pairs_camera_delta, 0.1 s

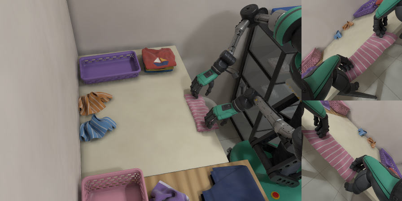R 257 -29 1468, -11 74 67, -91 20 -36, 47, tips 15 16 124, 21 77 125, 4 78 125, -13 79 122, -28 81 109. L 297 102 1331, -11 72 69, 99 10 5, 47, tips 15 -16 124, 21 -78 125, 4 -78 125, -13 -78 122, -28 -80 110. Base. Camera 1772, 0 -72 -69

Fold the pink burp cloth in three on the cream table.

R: position x=+1 y=+1 z=+1 rotation rx=+0.1 ry=+0.0 rz=-0.2 grip=+1 thumb thumb_x=+0 thumb_y=-1 thumb_z=+0 index index_x=+0 index_y=+1 index_z=+0 middle middle_x=+0 middle_y=+1 middle_z=+0 ring ring_x=+0 ring_y=+0 ring_z=+0 little little_x=+0 little_y=+1 little_z=+0 | L: position x=+0 y=+1 z=+0 rotation rx=+0.0 ry=+0.0 rz=-0.1 grip=+1 thumb thumb_x=+0 thumb_y=-1 thumb_z=+0 index index_x=+0 index_y=+1 index_z=+0 middle middle_x=+0 middle_y=+0 middle_z=+0 ring ring_x=+0 ring_y=+1 ring_z=+0 little little_x=+0 little_y=+0 little_z=+0
